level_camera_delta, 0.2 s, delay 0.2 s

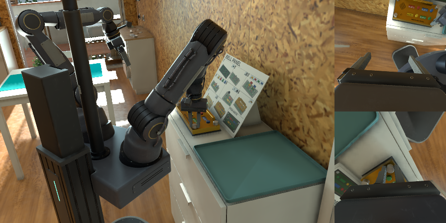R 82 628 1182, 0 100 0, -97 0 26, 23. L -225 369 1388, 29 95 10, 32 0 -95, 110. Base. Camera 1493, -3 43 90, 100 7 0

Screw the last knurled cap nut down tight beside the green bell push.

R500501500500525500478 L500500500 B500500500
